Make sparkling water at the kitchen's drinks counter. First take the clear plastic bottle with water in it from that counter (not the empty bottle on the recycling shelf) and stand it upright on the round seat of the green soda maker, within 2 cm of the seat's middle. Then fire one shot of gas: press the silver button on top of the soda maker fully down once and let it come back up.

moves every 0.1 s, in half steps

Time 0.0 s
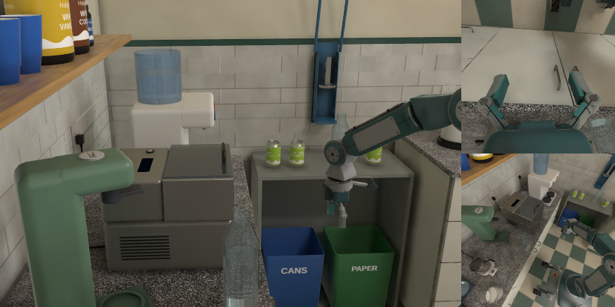C520 R572651533500600500515500401070

R502498500
B503504500
B511513500
B522525500
R499494490 B531535500
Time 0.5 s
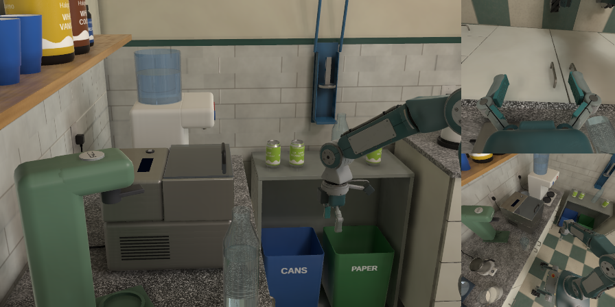C520 R567652526500600499515499401070

B535541500
B535541501
B531535501
B524526500
B514514500
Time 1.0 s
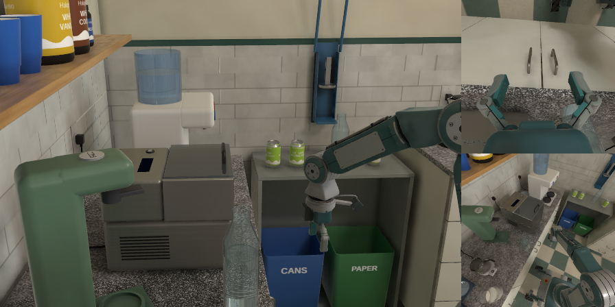C520 R554651504500600500515500401070

hold
hold
hold
hold
hold
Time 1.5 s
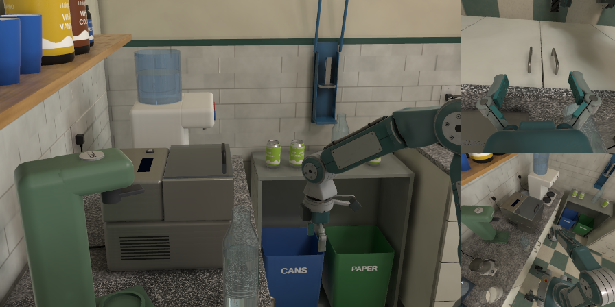C520 R553652504500600500515500401070

R498492494498500506500 B500500500
R492488492495498514500
R483480485491496524500
R477474477488494535500
R473468473486492545500
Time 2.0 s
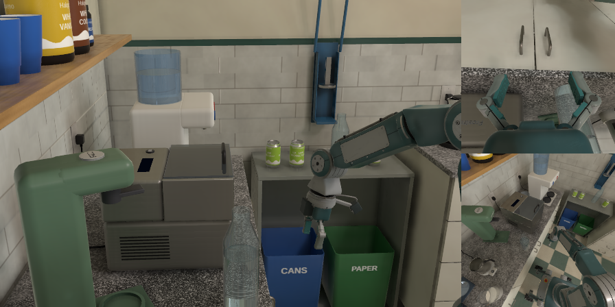C520 R549647500479597492519496402070

R470466469484492549500
R470464469482492551500
R471464471481492553500
R471464473483492553500
R471464471482492551500
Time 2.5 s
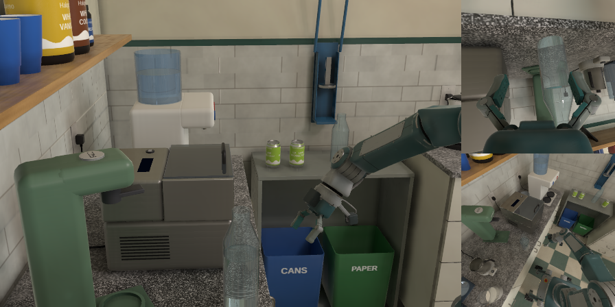C520 R541638493439575475529492405070

R473464471482490551500
R473466473482490551500
R473464473483492553500
R473464471481492553500
R473464471480492551500
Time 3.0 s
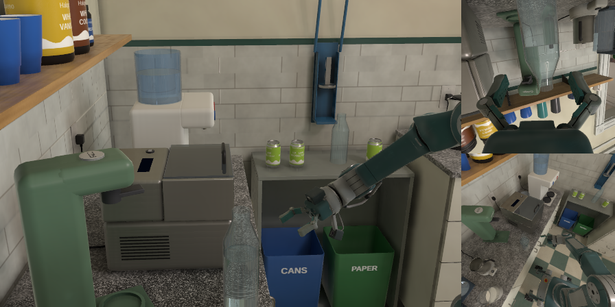C520 R533629485415534460540493409070

R473462471482492551500
R475464473482492551500
R477464473484492549500
R479468475486492541500
R483476479488494533500
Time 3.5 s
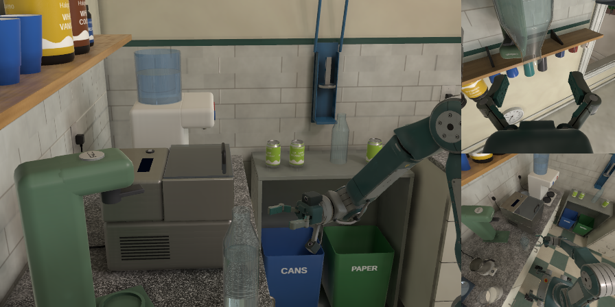C520 R526621478412492453547499412070

R489484487491496522500
R494488490495496512500
R498492494498498506500
hold
hold
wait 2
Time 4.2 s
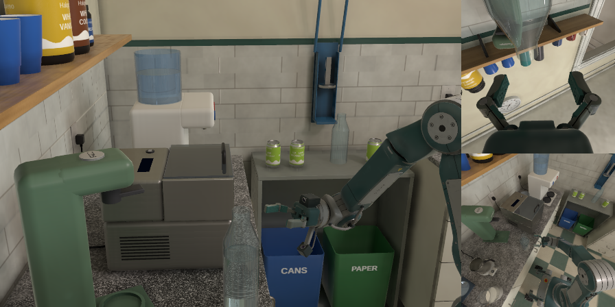C520 R525619477414483452549500413070

R502496498
R502494498
hold
hold
hold
R492496500
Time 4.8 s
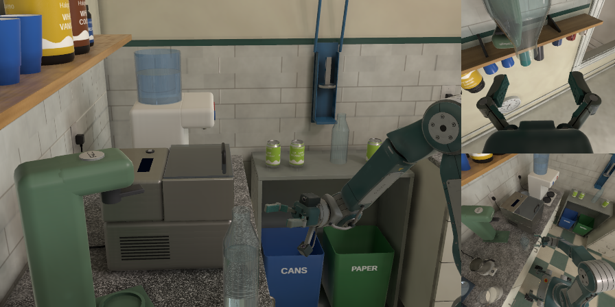C520 R525618477414483452549500413070

R480494499
R464490496
R452486494
R447486489
R449488482
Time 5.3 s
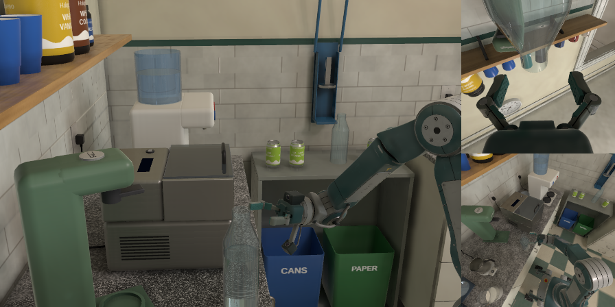C520 R514616476414483452549500413070

R455488478
R463488478
R475492483
R486494491
hold
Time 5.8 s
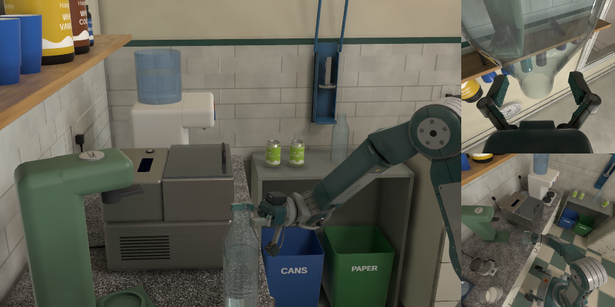C520 R505615471414483452549500413070

R500496498
hold
R502496500
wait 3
R504496500
hold
R502496500
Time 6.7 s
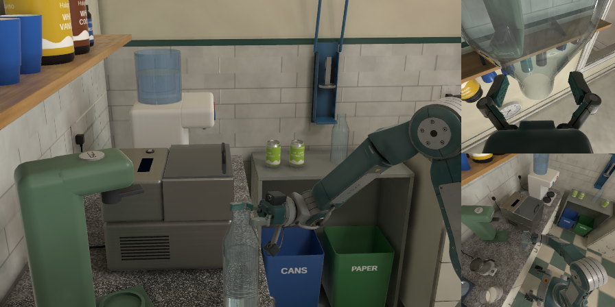C520 R505615471414483452549500413070

hold
hold
R502498500500500500460
R502498500500500500460
R502496500500500500460
R502496500500500500460
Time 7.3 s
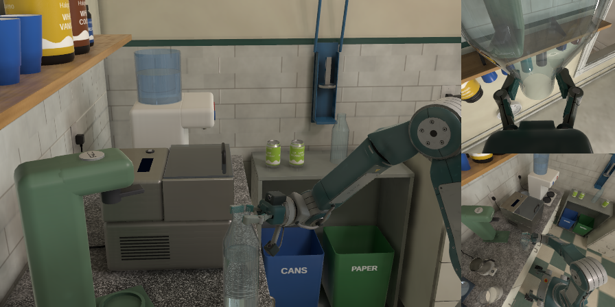C520 R505615471414483452549500413040

R502496500500500500460
R502498498500500502490
R502490498500500502490
R500480498500500500490
R486468499500502500500
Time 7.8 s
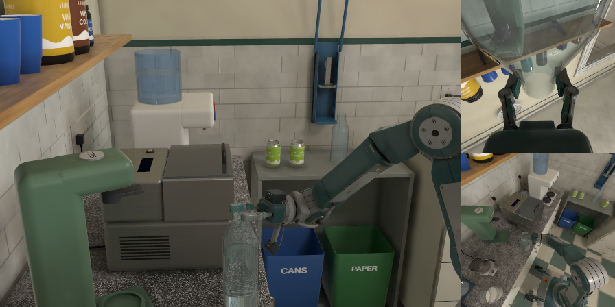C520 R504613471414483452548500413039

R462462496500506502500
R436464493500512502500
R414476492500516502500
R404490493500518500500
R400494493498518500500
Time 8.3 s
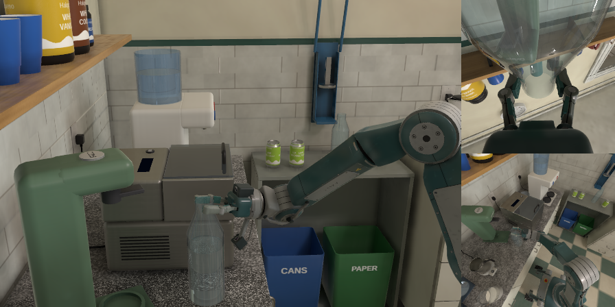C520 R486608470409482461539501408039

R402494495498518500500
R402492495498518500500
R406492493500518500500
R409492490500516500500
R417492490498514500500
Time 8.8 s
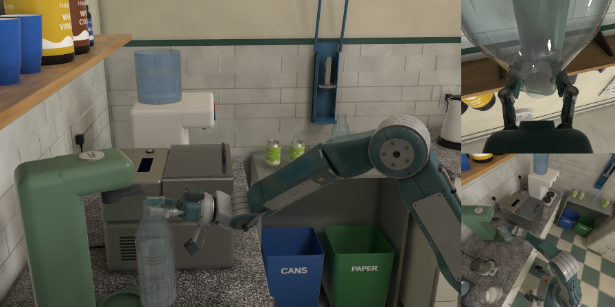C520 R456608468404482477523501403039

R423492490498512500500
R431492489500510500500
R439492491500508500500
R454492492
R472492493
